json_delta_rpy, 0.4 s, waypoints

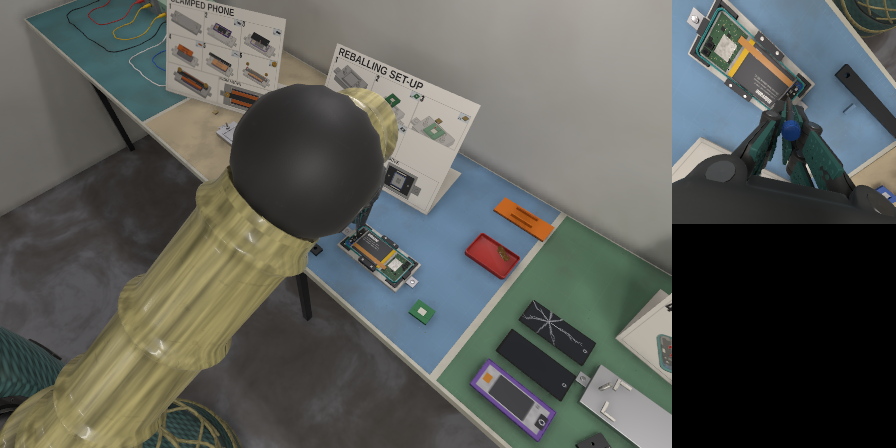R 762 -343 95, -1 1 -100, -10 99 1, 8. Base. Camera 218 -550 856, 52 26 -81, 44 -90 -1

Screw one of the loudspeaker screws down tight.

{"arm": {"position": {"x": 0.2, "y": -0.3, "z": 1.6}, "rotation": {"roll": -0.2, "pitch": -0.1, "yaw": 0.3}, "grip": 0.06}}
